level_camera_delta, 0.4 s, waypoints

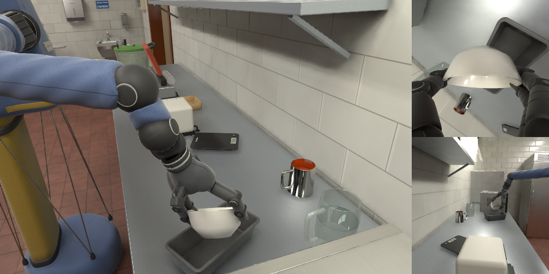R 7 473 559, 41 90 14, -85 32 41, 114, tips 0 -66 177, 15 66 178, -15 74 179. Camera 639, -2 43 90, 100 4 0

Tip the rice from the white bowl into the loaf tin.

R504509469485486499485t500519501i500478500m500481502
